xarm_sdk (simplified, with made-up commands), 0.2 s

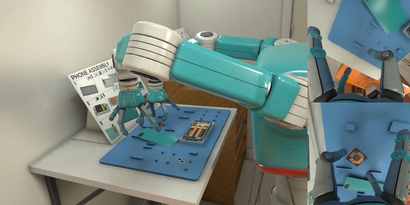R 512 -59 43, -1 0 -100, -80 61 1, 64, tips 0 -44 123, 96 0 109, 0 33 115, -96 0 108. L 481 207 125, 0 1 -100, -22 -98 -1, 59, tips 0 36 123, 96 0 108, 0 -37 124, -96 0 109. Base. Camera 83 892 480, 40 -85 -33, -91 -39 -9
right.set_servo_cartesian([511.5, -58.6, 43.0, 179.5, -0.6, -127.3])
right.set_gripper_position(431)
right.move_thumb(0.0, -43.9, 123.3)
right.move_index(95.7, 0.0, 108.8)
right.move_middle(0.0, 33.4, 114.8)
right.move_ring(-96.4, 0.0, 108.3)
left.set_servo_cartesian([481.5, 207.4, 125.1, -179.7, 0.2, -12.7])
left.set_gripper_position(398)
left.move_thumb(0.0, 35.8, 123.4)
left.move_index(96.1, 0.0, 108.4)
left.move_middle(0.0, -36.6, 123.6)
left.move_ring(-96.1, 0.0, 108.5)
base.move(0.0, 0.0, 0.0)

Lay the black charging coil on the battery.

right.set_servo_cartesian([517.6, -58.5, 26.4, 179.8, -0.2, -125.6])
right.set_gripper_position(371)
right.move_thumb(0.0, -34.9, 116.3)
right.move_index(95.3, 0.0, 109.3)
right.move_middle(0.0, 30.4, 111.8)
left.set_servo_cartesian([481.4, 207.1, 125.7, -179.7, 0.2, -12.7])
left.set_gripper_position(395)
left.move_thumb(0.0, 35.7, 123.4)
left.move_index(96.3, 0.0, 108.2)
left.move_middle(0.0, -37.1, 123.4)
left.move_ring(-96.4, 0.0, 108.3)
